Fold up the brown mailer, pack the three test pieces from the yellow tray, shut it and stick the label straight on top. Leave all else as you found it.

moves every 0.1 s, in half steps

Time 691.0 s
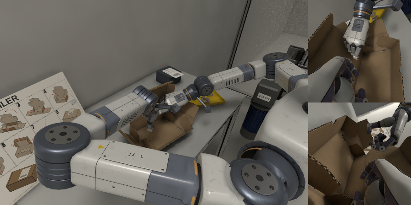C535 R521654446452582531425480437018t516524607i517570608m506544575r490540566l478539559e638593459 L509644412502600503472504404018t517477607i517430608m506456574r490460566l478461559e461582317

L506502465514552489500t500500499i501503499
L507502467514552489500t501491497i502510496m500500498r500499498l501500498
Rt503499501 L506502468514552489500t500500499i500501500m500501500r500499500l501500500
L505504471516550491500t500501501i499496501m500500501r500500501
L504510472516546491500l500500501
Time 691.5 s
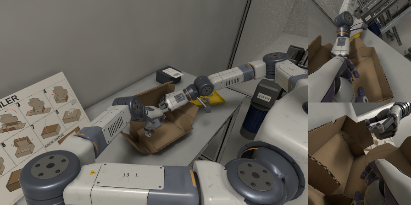C535 R521654446452582531425480437018t516524607i517570608m506544575r490540566l478539559e638593459 L511644404514598512435518426014t517474605i517433607m506457574r490460565l479461559e460591306

L501528484510532493500
Rt503500501 L498546497e503528500
L491548512e502516513
L483540520
L475530529
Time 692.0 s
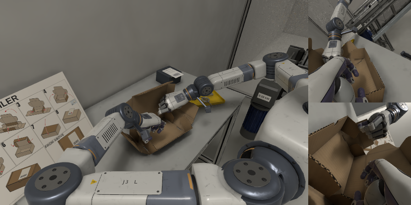C535 R521654446452582531425480437018t517524607i517570608m506544575r490540566l478539559e638593459 L510651404519597515426524437016t516474605i517430607m506456575r490460566l479461559e460597306

L473534530
L474538532
Rt504499500 L476540528t503503503
L481536524t504503503
L482532519t504505504
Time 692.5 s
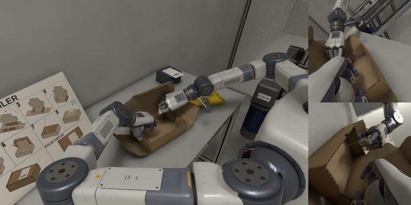C535 R522654446452582531425480437017t516525606i517570608m506544575r490540566l478539559e638593459 L504656411518597514426523437014t516473604i517430607m506456575r490460566l479461559e462601313

L483530518t503506504
L485530516
L494528515t502507504
L503524510t501507504
L510520510t500507504
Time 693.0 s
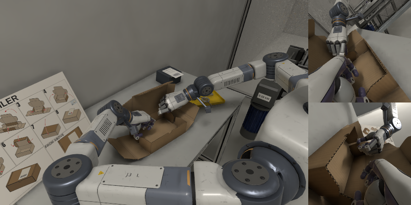C535 R521654446452582531425480436017t516524606i517570608m506544575r490540566l478539559e638593459 L501658415518597514426523437017t518476606i517430607m506456575r490460566l479461559e463603317

Rt505499501 L516520511
L516520511
L516522511t500501502e504508512
Rt505499501 L513522510e503506508
Lt500499501
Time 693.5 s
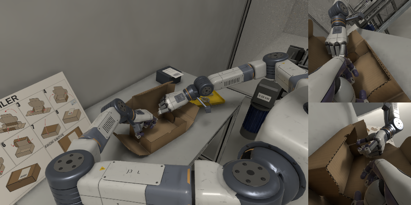C535 R521654446452582531425481436018t517524606i517570608m506544575r490540566l478539559e638593459 L503658417517598514426522437021t518480608i517430607m506456575r490460566l479461559e463602319

Lt500498501
Lt499497501
hold
R499506506496500498500 L504522502t499496500
R501488504494500495500 Lt499495500
R508468507490502493500 Lt499495500
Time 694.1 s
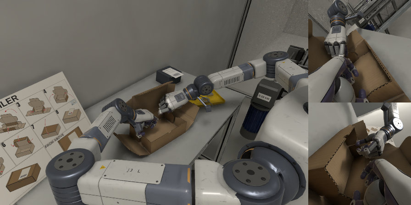C535 R522653446453583530425481437018t520524607i517570608m506544575r490540566l478539559e638591460 L504658418517598514426522437019t517477607i517430607m506456575r490460566l479461559e463602320

R522452509482502489500t500501500 Lt499496500
R542446509471502485500t497501500
R564444509457502480500t496501500
R582446509448504477500
R587446509442504476500
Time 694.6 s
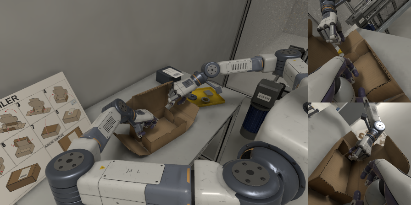C535 R535640446466594506421475445018t517524607i517570608m506544575r490540566l478539559e649588458 L504658417517598514426522437016t517475606i517430607m506456575r490460566l479461559e463602319

R576454508450504480500
R542474506470502487500 Lt499500500
R512494503 Lt499501501
Lt499503501
Lt499504502
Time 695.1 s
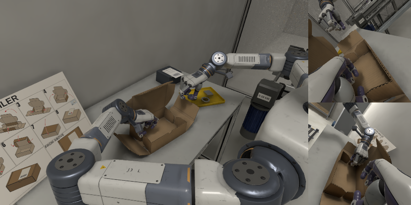C535 R545634446474595485417470452018t517524607i517570608m506544575r490540566l478539559e656588456 L504658418518597514426523437013t517471605i517430607m506456575r490460566l479461559e463602320

Lt499505502
Lt499506502
Lt499507502
R498502501 Lt499507503
hold
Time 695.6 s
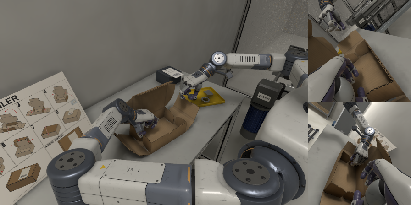C535 R546634446475596485417470452018t517524607i517570608m506544575r490540566l478539559e656588456 L505658418518597514426523437016t517474605i517430607m506456575r490460566l479461559e463602320

R498502501 Lt499506503
hold
Lt499506502
hold
Rt500499502i499502504m500500502 Lt499505501
Rt501491511i500512513m499503517
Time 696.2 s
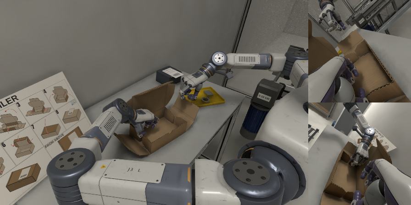C535 R546634446475596485417470452018t517524607i517570609m506544575r490540566l478539559e656588456 L505658418518597514426522437017t517476606i517430607m506456575r490460566l479461559e463602320

Rt502478517i501525517m498516538 Lt499504500
Rt499469513i505530510m500548545 Lt499504500
Rt500474505i506522502m501558531
Rt497486499i506510499m502537511
Rt498494499m501521501 Lt500505501
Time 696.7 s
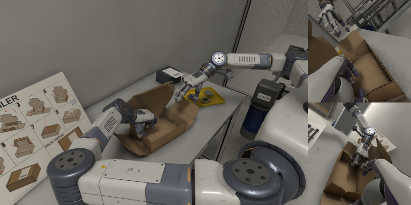C535 R546634446475596485417470452096t517490624i522605624m506598626r490540566l478539559e656588456 L505658418518597514426522437017t517476604i517430607m506456575r490460566l479461559e463602320

Lt500506501
Rm500506500 Lt501506501
R500502503t500510501i500492501m500494499 Lt501506501
R511504514497498502500t500517501i500484501m500489499 Lt501506501
R525506526495496506500m500489500 Lt501506501
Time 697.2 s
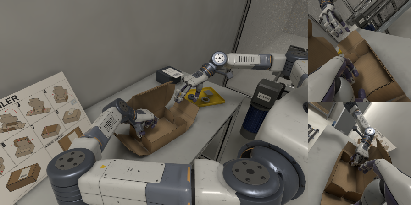C535 R547634446474595484418470452086t516497624i524597625m506599625r490540566l478539559e657588456 L504658418518597514426522437019t517478605i517430607m506456575r490460566l479461559e463602320

R531508534493494508500t499512500i500488500m500488500e526508491
R534506535495494506500t499514500i500488500m500488500 Lt501505501
R531506534495494506500t500508500i500488500m500488500 Lt501504500
R531508534496494508500t500506500i500495500m500488500 Lt502504500
R533508533495494506500t500503500i500496500m500495500
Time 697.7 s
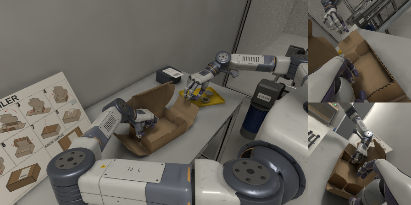C535 R555635454469592479422462450051t515514624i524579625m506581625r490540566l478539559e663591453 L504658418518597514426522437022t518481606i517430607m506456575r490460566l479461559e463602320

R533508533495494506500t500503500m500496500 Lt503504500
R533506533493494508500
R531508534493494508500t501512498i499493499m500493498r500500498l501501499
R532506536495494506500t500504500i500497500m500498500r500500499l501500500
R533506533496494508500t500499500i500501500m500501500
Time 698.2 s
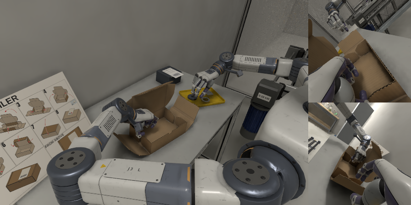C535 R564636462464589472428455448035t515523623i523573625m506574624r490540565l479539559e666594452 L504658418517598514426522437023t519481606i517430607m506456575r490460566l479461559e463602320

R533508533496494508500m500503501r500500501l500500501
R530510530495496506500
R517526520495496504500
R503542508495498504500
R494554499497500502500
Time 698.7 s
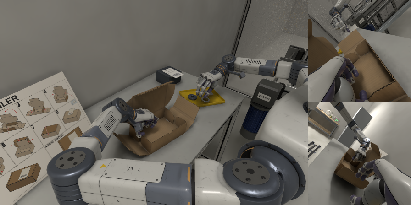C535 R570641467460586468433448447044t515518624i524576625m506576625r490540566l479539560e666597451 L504658418517598514426522437023t519481606i517430607m506456575r490460566l479461559e463602320

R493554498498500504500e493534498
R496554498498500504500e492544496
R494552495495500504500e489544496 Lt502503500
R477540482495500504500e488542494
R459522469496500505500e487544492
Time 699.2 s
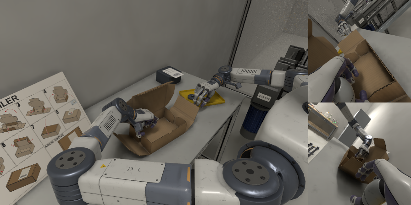C535 R568653465457583465434444449044t515518624i524576625m506576625r490540566l479539560e663606451 L504658418517598514426522437023t519482606i517430607m506456575r490460566l479461559e463602320

R451496462496500505500e490538493
R453478465496500505500e492530493
R456468465496500505500
R457468467
R456470465497500502500
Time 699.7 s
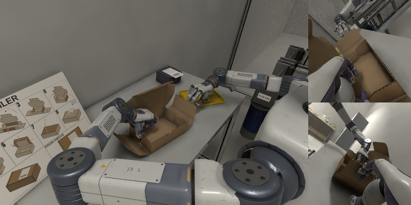C535 R556649456453580463437440450044t515518624i524576625m506576625r490540566l479539560e661612450 L504658418517598514426522437023t519482606i517430607m506456575r490460566l479461559e463602320

R452474463
R451482462497500502500
R450488460498500504500
R450498460496500505500
R451510462e474516502
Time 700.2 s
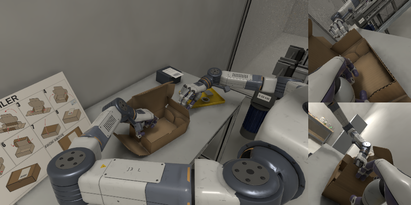C535 R545644446451578461439438452043t515518624i524575625m506576625r490540566l479539560e656615451 L504658418517598513426522437023t519481606i517430607m506456575r490460566l479461559e463602320

R455526464497502502500e473520500
R459536469i500502500e473522498
R467538480504500495500e476514501
R474532489510500487500e474496509
R481522494517500480500
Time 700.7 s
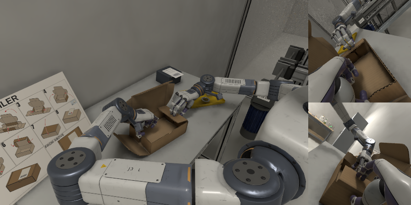C535 R536651440453580463437440451045t515517624i524577625m506576625r490540566l479539560e649618451 L504658418517598514426522437023t519482606i517430607m506456575r490460566l479461559e463602320

R484514492521500474500i500499501
R487510492521500472500i500500501
R487510492521500472500t500507500i500498500m500498500r500500499l500500499
R488512494521500472500t500509499i500497499m500497500r500500497l500500497
R488514494521500472500
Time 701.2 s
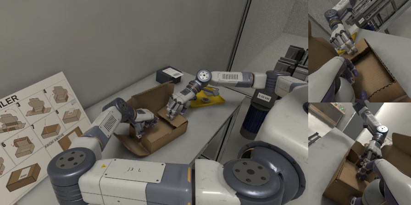C535 R535653439473594478426465442045t515516624i524575625m506575625r490540565l478539558e643609456 L504658418517598514426522437023t519482606i517430607m506456575r490460566l479461559e463602320

R488516494521500472500m500499500r500500497l501500497e464460515
R488518494521498472500r500500497l501501498
R491522494519500476500t500507500r500500497l501501498
R492524496516500481500t500505500i500501500l500501498
R494518499510500487500t500503500m500501500r500501498
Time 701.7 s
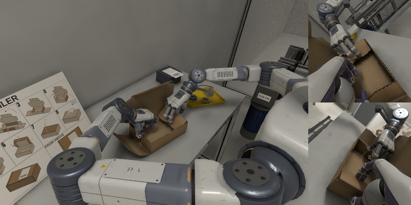C535 R534657439493600495421491439042t515518624i524574625m506575625r490540561l479540555e635602458 L504658418517598514426522437023t519482606i517430607m506456575r490460566l479461559e463602320

Rt501502500i500502500r500501499
R498506501r500501501l500500501
Rt500501500r500500502l500499502
Rt500502500
Rt500504500
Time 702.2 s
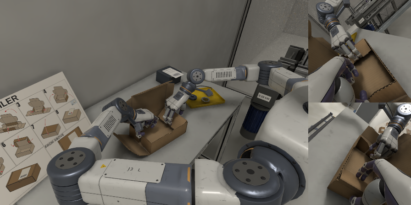C535 R534658438495600497422494438045t515517624i524576625m506576624r490541562l478540556e633601459 L504658418517598514426522437023t519482606i517430607m506456575r490460566l479461559e463602320

Rt501505499i500499500m500499500
Rt501506499m500498500r500501498l501501499
Rt501509499i500497500m500497500
R500504503t501517497i499493499m500492498
R501504504497500500500t502518497i499493499m500491498
R501504504t502520496i499492499m500490498
